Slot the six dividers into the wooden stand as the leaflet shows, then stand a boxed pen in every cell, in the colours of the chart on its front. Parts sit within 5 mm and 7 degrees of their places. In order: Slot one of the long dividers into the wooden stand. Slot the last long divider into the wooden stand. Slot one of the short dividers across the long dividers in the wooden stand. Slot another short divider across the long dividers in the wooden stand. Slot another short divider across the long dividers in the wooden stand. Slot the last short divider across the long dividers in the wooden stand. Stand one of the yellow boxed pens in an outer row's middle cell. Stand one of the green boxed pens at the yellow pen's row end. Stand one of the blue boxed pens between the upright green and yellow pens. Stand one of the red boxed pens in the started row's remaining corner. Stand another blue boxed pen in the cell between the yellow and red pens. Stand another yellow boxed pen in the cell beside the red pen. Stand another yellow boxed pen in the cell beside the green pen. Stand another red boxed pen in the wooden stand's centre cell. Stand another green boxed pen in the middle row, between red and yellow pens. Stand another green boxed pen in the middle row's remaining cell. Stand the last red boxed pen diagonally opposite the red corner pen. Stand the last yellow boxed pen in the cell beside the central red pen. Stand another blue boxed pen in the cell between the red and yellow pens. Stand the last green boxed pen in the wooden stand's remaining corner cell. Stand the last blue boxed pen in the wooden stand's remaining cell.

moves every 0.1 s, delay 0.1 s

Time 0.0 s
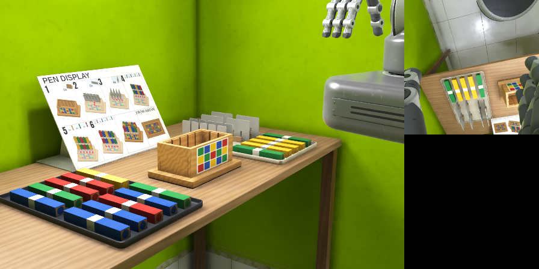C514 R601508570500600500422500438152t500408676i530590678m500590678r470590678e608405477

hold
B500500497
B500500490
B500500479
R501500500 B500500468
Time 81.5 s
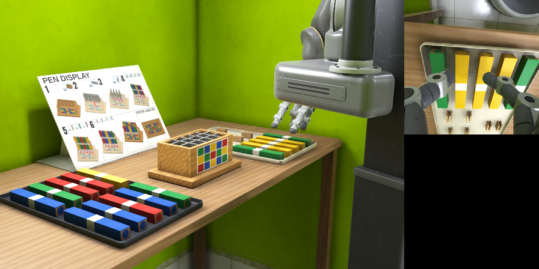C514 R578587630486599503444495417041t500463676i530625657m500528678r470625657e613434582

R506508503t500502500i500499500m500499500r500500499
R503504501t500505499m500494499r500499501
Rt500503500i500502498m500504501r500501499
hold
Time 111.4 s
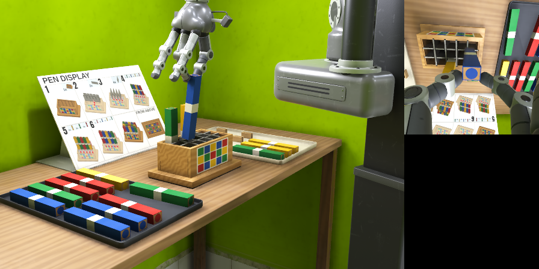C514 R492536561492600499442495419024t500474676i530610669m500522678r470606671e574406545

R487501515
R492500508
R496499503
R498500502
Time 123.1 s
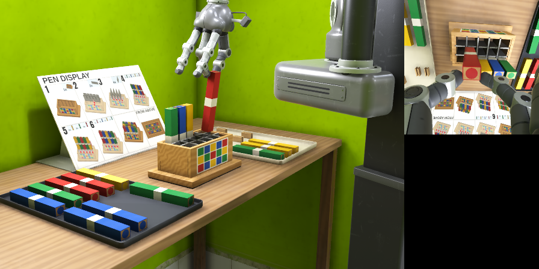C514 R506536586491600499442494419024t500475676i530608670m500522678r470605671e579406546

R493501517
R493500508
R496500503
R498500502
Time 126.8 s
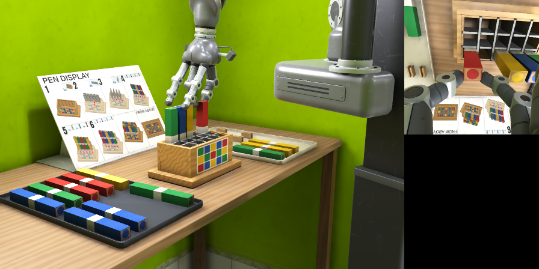C514 R497559597492600500442495419023t500476676i530608670m500523679r470605671e568420571

Rt500498500m500502500
Rt500496500i500498501m500504500
Rt500495500i500497502m500505500
Ri500501500m500503500r500503498
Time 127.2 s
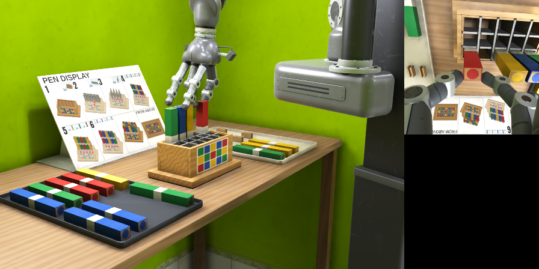C514 R497559597492600500442495419028t500474676i530607670m500525679r470605671e568420571

Ri500510493r500511493
R500498500i500513491m500500499r500514490
R500487500i500507495r500513490
R500477498i500505496r500509493
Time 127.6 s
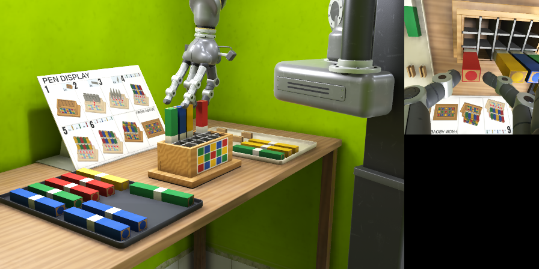C514 R497559597492600500442495419035t500470676i530613667m500528679r470615665e568420571

R497477485i500505496
R492483470500499500500i500507494r500503498
R488492457i500507494
R487499450500499500500e492492482
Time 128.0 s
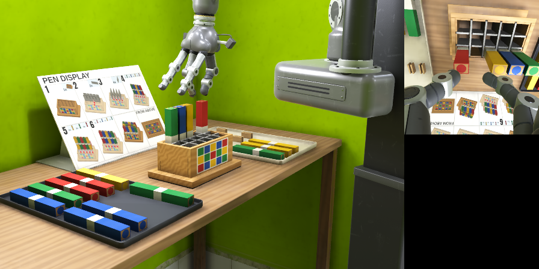C514 R496550590491600500442495419035t500470676i530620661m500528678r470624657e570415563

R487504448501499501500r500502498e489494484
R487507448e486495484
R487511448500499501500
R487515449
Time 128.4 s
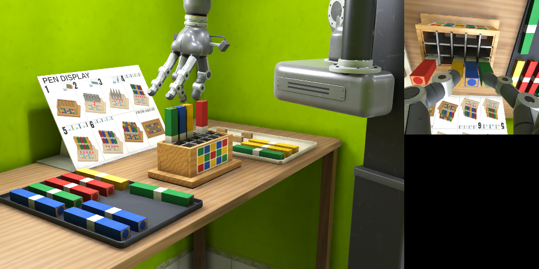C514 R491551571491600502443496418035t500470676i530624657m500528678r470623659e565412555

R487518450500499501500
R488520451500499501500
R488520450500498502500
R488520450
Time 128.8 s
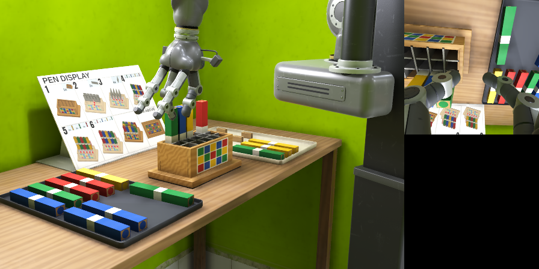C514 R485558548490599502444496417035t500470676i530625657m500528678r470623659e553413550

R488520451
R487520451500499501500
R487520451
R488520451500499502500
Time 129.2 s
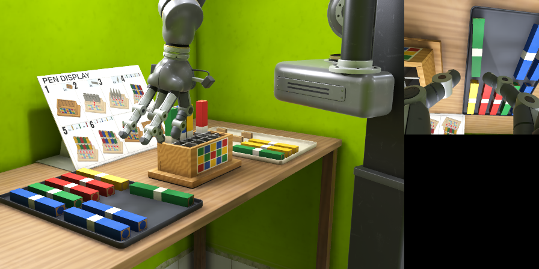C514 R479568523489599503445496416035t500470676i530625657m500528678r470623659e538417541

R488520451
R488520450500499501500
R487519451501498501500
R488519453
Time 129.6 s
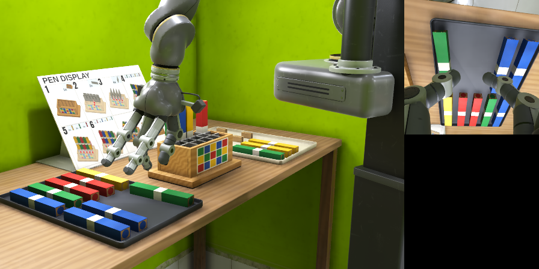C514 R474576504487599503446495416035t500470676i530625657m500528678r470623659e524424528

R490520459500499502500
R492520468
R495516479
R497511488
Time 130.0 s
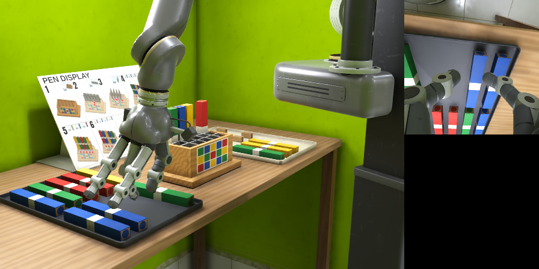C514 R468587483486599504447496415035t500470676i530625657m500528678r470623659e514432513

R499505495
R500501499
hold
hold
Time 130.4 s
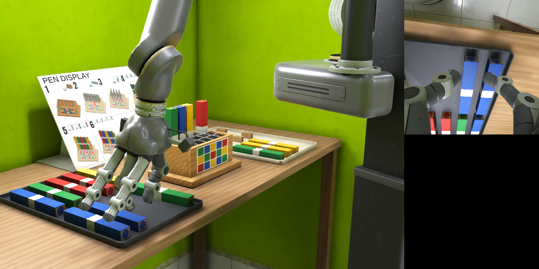C514 R468590480486599504448495415035t500470676i530625657m500528678r470623659e512434510

hold
R500510500t500501500r500502498
R500520500t500504499i500499501m500495499r500501499
R500519500t500502500i500500499m500498500r500502498
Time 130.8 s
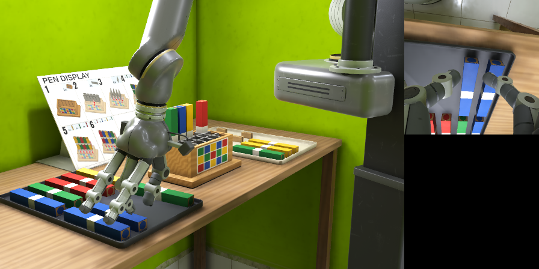C514 R468592480486599503447495415035t500470676i530625657m500528678r470623659e511436509

R501511501t500504499i500499500m500495499r500502498
R505504507t500499500i500502498m500501501r500504497
R508501511t500499500
Rr500502498
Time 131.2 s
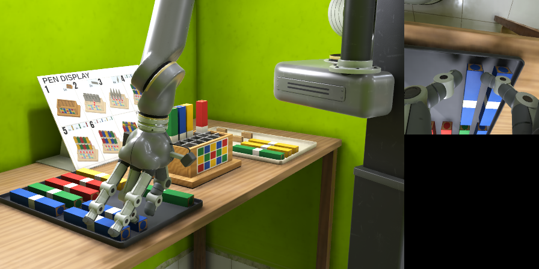C514 R469598482486599503448495415029t500473676i530621660m500525678r470623658e509439506

R501501502m500501500
R499505498
R499508497
R499507498
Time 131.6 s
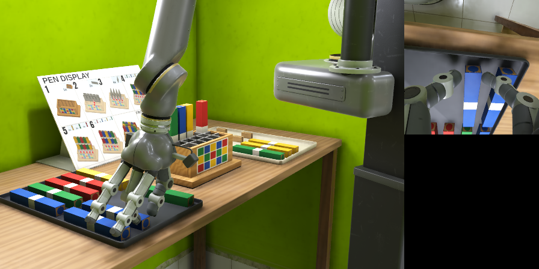C514 R469599482486599503448495415031t500472676i530623659m500526678r470625657e509439506

R500504500
hold
R500500500
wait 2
Rt500504500i500502498m500496500
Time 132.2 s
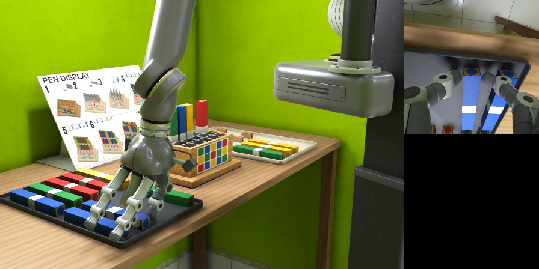C514 R469601482486599503448495415031t500472676i530623659m500526678r470625657e508440504

Rt500505500m500495500
Rm500495500
Rt500502500i500502498m500496499r500499501
R500497501t500503499i500498501m500494498r500493506
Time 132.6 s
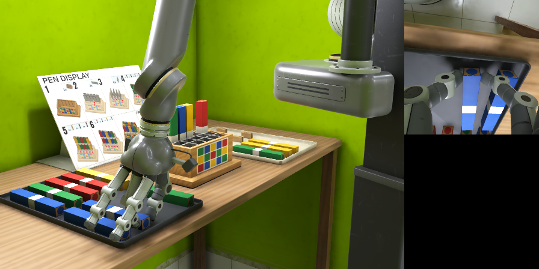C514 R469601482486599503448495415025t500475676i530622659m500523679r470625657e508440504

R498481502i500496503
R494463504t500505499i500496503m500493498r500492506
R490453507i500499501r500492506
R485451510i500501499r500492506
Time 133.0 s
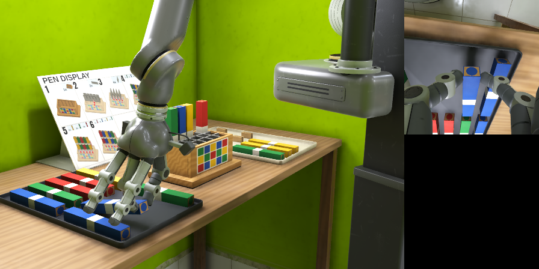C514 R467590483485599503448495415024t500475676i530613667m500522678r470616664e511435510

R477454514i500501499r500492505
R471459519
R467464523i500497502
R468466525i500496502r500498501
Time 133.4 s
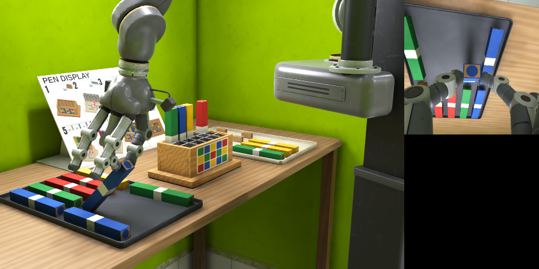C514 R457570490485599503448495415024t500475676i530613666m500523678r470607670e519427524

R486465528500500499500
R507464531500501499500i500496502
R521469536499502499500i500496503
R527476539499502498500
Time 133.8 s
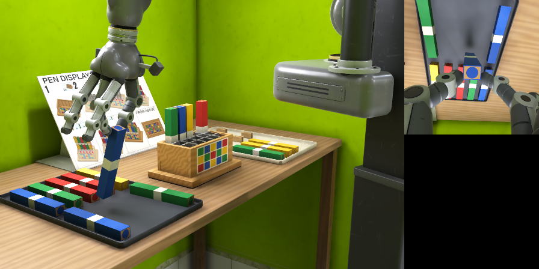C514 R454555503486599503447495415024t500476676i530608669m500523678r470606670e528422533

R529480541499502498500
R529479541499502498500
R530479540499502498500
R530480541499502497500
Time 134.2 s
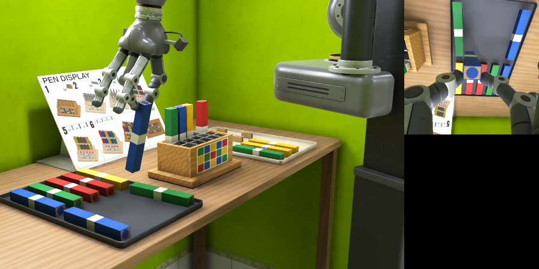C514 R466545521488599501445495417024t500475676i530606671m500523678r470606670e545413538

R530482541499502497500
R530485542499502498500e532489498
R531489543500502498500e529491496
R531492545
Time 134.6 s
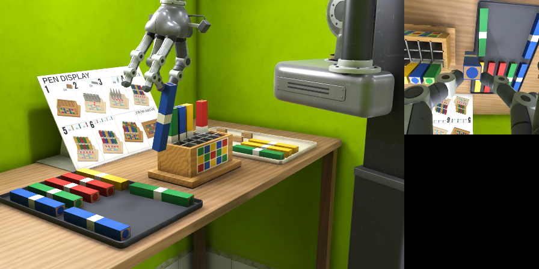C514 R478538537490600500443494418024t500475676i530606671m500523678r470606670e561406538

R531496544
R531498544
R532500544
R531501544
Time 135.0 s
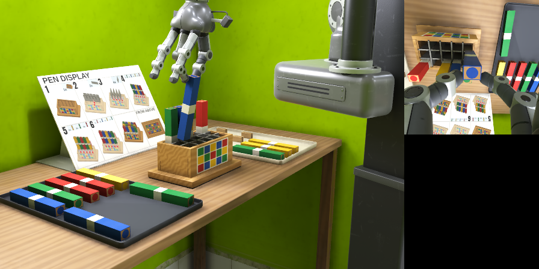C514 R493536559491600500442495419024t500475676i530606671m500523678r470606670e571404535

R526501545
R519501544
R504501537
R489501528
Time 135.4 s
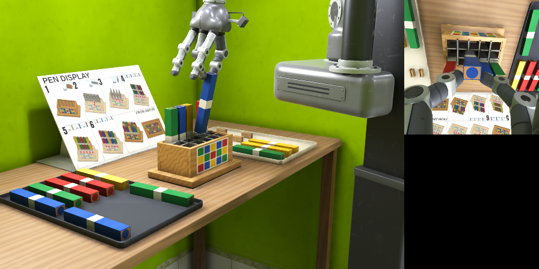C514 R503536578491600500442495419024t500475676i530606671m500523678r470606670e575404538

R485501518
R490501510
R495499504
R497499501
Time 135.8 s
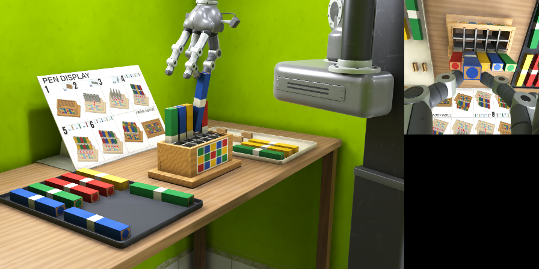C514 R498537586492600500442495419024t500475676i530606671m500523678r470606670e573407547

hold
R500500501
hold
hold
